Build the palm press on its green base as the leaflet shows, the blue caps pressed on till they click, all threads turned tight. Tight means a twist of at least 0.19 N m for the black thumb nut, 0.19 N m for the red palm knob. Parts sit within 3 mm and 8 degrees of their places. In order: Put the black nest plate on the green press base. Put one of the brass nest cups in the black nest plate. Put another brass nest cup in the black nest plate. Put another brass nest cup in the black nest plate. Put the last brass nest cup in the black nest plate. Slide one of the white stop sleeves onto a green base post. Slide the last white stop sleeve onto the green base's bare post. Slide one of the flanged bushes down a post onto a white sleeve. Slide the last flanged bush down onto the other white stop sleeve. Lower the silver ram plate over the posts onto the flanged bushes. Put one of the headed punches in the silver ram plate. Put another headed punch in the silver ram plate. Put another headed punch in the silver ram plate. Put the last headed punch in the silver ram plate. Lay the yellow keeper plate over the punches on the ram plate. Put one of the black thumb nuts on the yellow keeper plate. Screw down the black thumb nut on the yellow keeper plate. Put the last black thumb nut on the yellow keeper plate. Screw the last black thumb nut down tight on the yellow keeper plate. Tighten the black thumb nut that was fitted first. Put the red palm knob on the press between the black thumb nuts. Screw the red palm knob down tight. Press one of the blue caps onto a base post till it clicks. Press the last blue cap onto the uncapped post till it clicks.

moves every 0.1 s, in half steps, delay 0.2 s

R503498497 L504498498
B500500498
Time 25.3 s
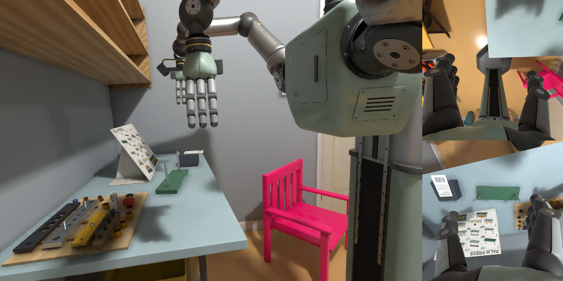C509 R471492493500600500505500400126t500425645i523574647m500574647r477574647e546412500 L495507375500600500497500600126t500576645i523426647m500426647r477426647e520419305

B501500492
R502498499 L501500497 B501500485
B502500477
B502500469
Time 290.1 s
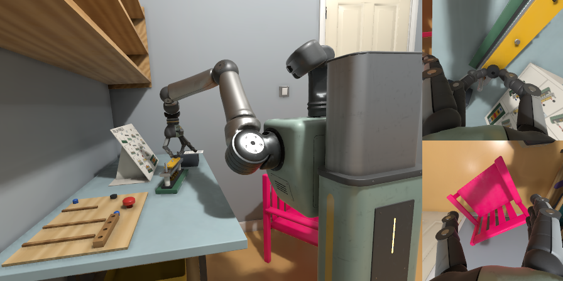C509 R656552544500600500404500472126t500425645i523574647m500574647r477574647e681472473 L453555502500600500404500471018t500520644i523406636m500484645r477402633e516471458

L499498496500610500500t500487496m500518493r500507505e502510510
L499498496500610500500t500489496m500516494r500506504e498498498
L499498496500612500500i500499499m500515494r500503502e498500498
L500498498500604500500t500490497m500514495r500503502e498502500
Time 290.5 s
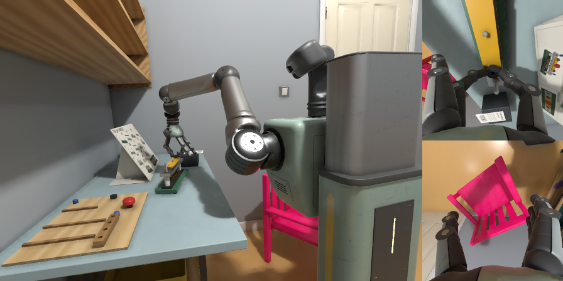C509 R656552544500600500404500472126t500425645i523574647m500574647r477574647e681472473 L453555501500600500414500550018t500520644i523413641m500484645r477409639e517473460

L500498498500562500500t500491497m500513495r500503502
Lm500512496r500502501
L500500498500504500500t500492497
Lm500511496
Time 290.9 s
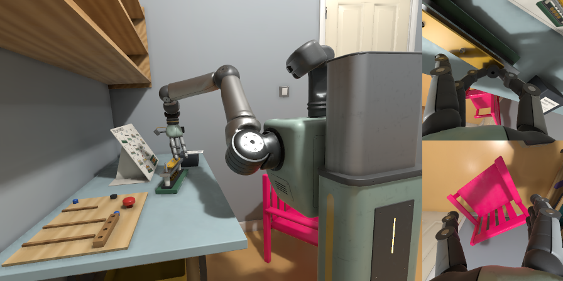C509 R656551544500600500404500472126t500425645i523574647m500574647r477574647e681472473 L453555501500600500457500590019t500520644i523416643m500483645r477413641e517473460

Lt500493498r500502501
Lr500503501
Lm500510497r500503502
Lr500503501
Lr500503502
Lt500493498m500509497r500502501
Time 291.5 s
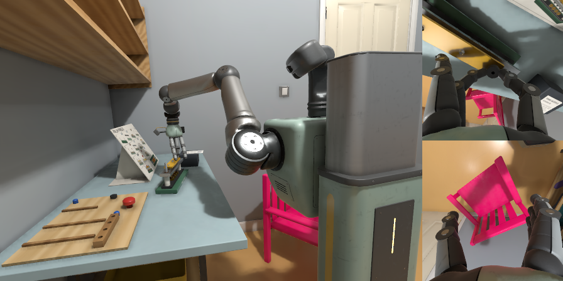C509 R656552544500600500404500472126t500425645i523574647m500574647r477574647e681472473 L453555501500600500458500591019t500520644i523416643m500483646r477418643e517473460

Lt500494498r500502501
Lr500501500
hold
L500500498502498500500t500497499i500498499m500504499
L500502498502492500500t500500501i500499500m500501500r500499500
L500502498500470500500t500501500m500499500
L500502498500438500500t500501500
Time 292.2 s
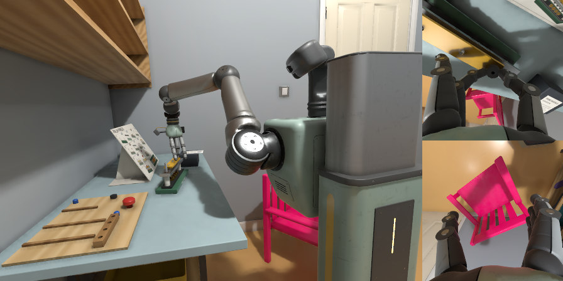C509 R656552544500600500404500472126t500425645i523574647m500574647r477574647e681472473 L453555501500600500456500590020t500520644i523416643m500483646r477420644e517473460

L500502498500416500500t500501500m500499500
L500500498500408500500t500501500m500499500r500499499
L500498498500410500500t500501500i500497498r500496498e489482476
L500498498500410500500
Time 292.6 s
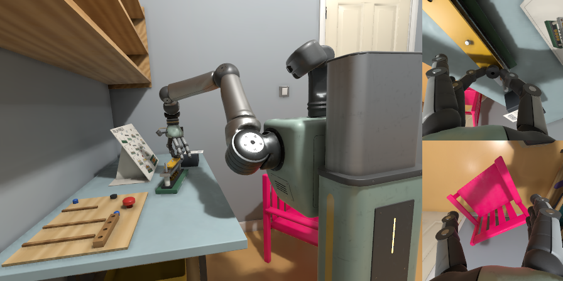C509 R656552544500600500404500472126t500425645i523574647m500574647r477574647e681472473 L453555501500600500419500559024t500522645i523415643m500480646r477419644e516471457

L500498498500410500500i500493496m500499500r500492495
L500498498500408500500i500489492r500490493e495494495
L500498498500408500500i500490493m500499500r500490493e499502504
L500500500500408500500i500495496r500491494
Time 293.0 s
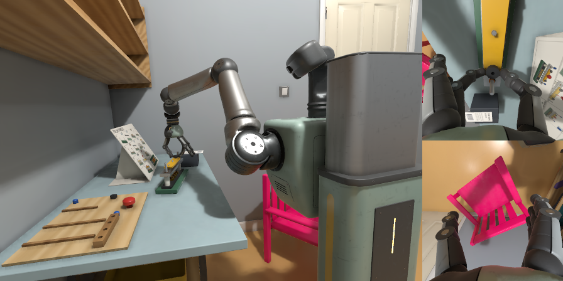C509 R656551544500600500404500472126t500425645i523574647m500574647r477574647e681472473 L453555502500600500400500494026t500523645i523410640m500480646r477413641e514467453

L500500498502408500500i500496497m500499500r500492494e498502500
L499498496502408500500t500501500i500496497r500494495
L500500498500430500500
L500498498500466500500i500496496r500496496
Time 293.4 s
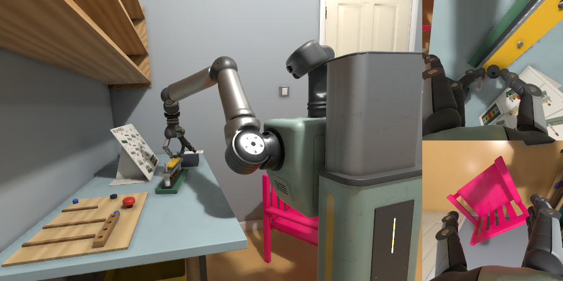C509 R656552544500600500404500472126t500425645i523574647m500574647r477574647e681472473 L453555502500600500428500431026t500523645i523405636m500479646r477401633e514467452

L500498498i500496496r500496496
hold
Li500497498
L500500498500502500500t500496500i500494495m500503501
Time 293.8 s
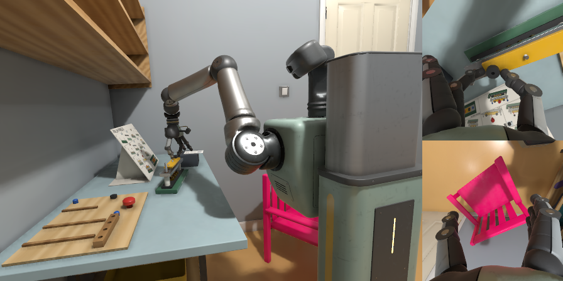C509 R656551544500600500404500472126t500425645i523574647m500574647r477574647e681472473 L453555502500600500446500416028t500524645i523403634m500478646r477402633e514466451

L500498498500504500500t500497499i500495495m500504499
L500498498500506500500t500489497i500499499m500515495r500498498
L500498498500508500500t500483493i500504503m500524489r500501501
L500498498500530500500t500488496i500506505m500515494r500505504
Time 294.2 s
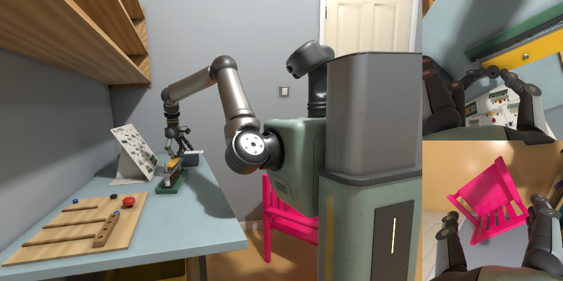C509 R656551544500600500404500472126t500425645i523574647m500574647r477574647e681472473 L453555502500600500443500418021t500521645i523399631m500482645r477403634e514466452

L500498498500572500500i500506505m500515495r500506504
L500496498500600500500i500506505m500514495r500505504
L502498498500608500500i500507505r500504503
L500498498500610500500i500507505m500514495r500506503
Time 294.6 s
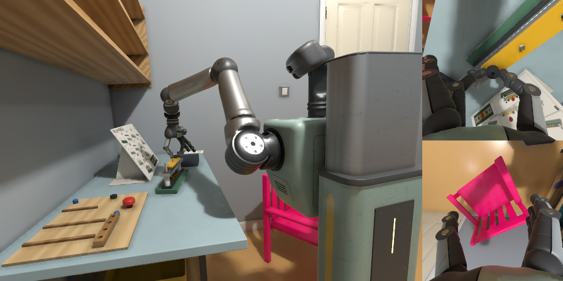C509 R656551544500600500404500472126t500425645i523574647m500574647r477574647e681472473 L453555502500600500413500452020t500520644i523405636m500483646r477409638e515469455

L499496496500608500500t500490497m500513495r500503502
L499498496500608500500t500491497i500505503r500502501
L499498496500610500500m500512496r500504502e501512512
L499496496500610500500r500503502e498498498
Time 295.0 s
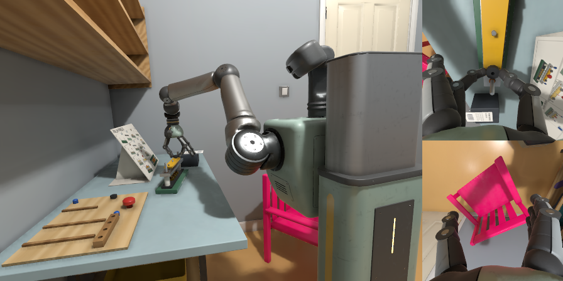C509 R656552544500600500404500472126t500425645i523574647m500574647r477574647e681472473 L453555502500600500405500533020t500520644i523412640m500483646r477412641e517474460

L499496496500610500500i500503502m500511496r500503502e498500498
L500498498500584500500t500492497i500503502r500503501e498502500
L500498498500542500500r500501500
Li500501500
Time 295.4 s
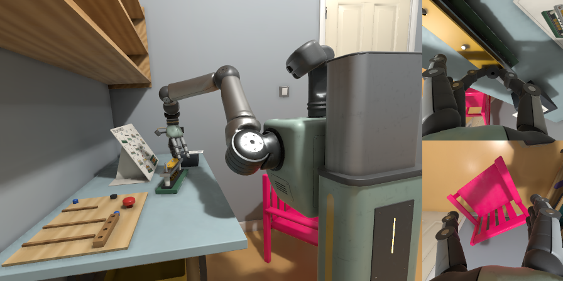C509 R656552544500600500404500472126t500425645i523574647m500574647r477574647e681472473 L453555501500600500453500589020t500520644i523415643m500482646r477416643e517474460

Lt500492498i500499499r500503501
hold
Li500502501r500504502
Lt500493498m500510497r500503501
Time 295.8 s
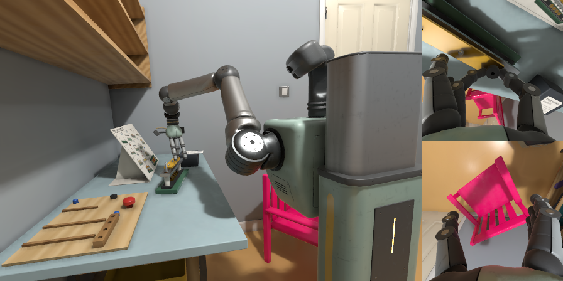C509 R656552544500600500404500472126t500425645i523574647m500574647r477574647e681472473 L453555501500600500458500591020t500520645i523416643m500482646r477420644e517474460

L502496498m500509497
Lt500494498m500508497
L500496498
Lt500495498m500507498r500499500
Lr500498499
Lt500496499m500505499
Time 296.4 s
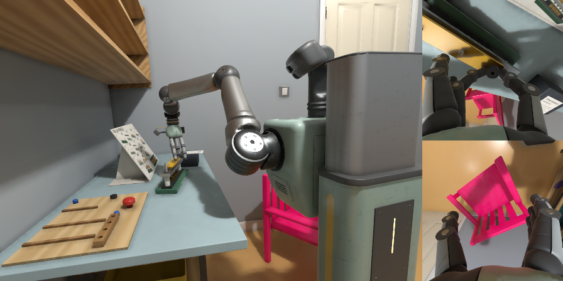C509 R656552544500600500404500472126t500425645i523574647m500574647r477574647e681472473 L453555501500600500457500590021t500520645i523419644m500482646r477422645e517474460

L502496498502496500500t500499499m500502499r500501500
L502498498502484500500t500501500m500500499
L502498498500448500500
L502498498500410500500t500501500m500499500
L500500498500392500500t500501500m500498500
